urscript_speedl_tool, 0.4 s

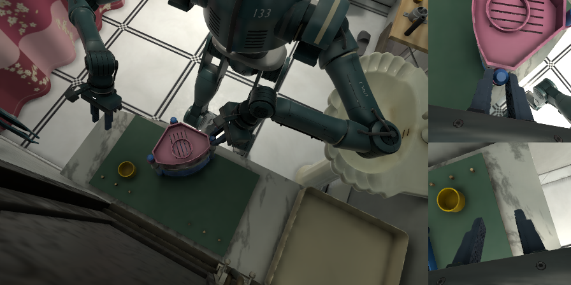R -328 745 341, -25 88 -40, -85 0 53, 40. L 28 710 277, -51 85 -11, -21 1 98, 18. Base. Camera 899, 3 94 35, 100 -3 0

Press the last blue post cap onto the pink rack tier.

speedl(in_tool([0.000, 0.000, 0.000, 0.00, 0.00, 0.00]), a=5) # right
rq_move(163) # right
speedl(in_tool([0.013, 0.000, -0.021, -0.01, 0.00, 0.02]), a=5) # left
rq_move(178) # left
set_base([0.000, 0.000, 0.000])
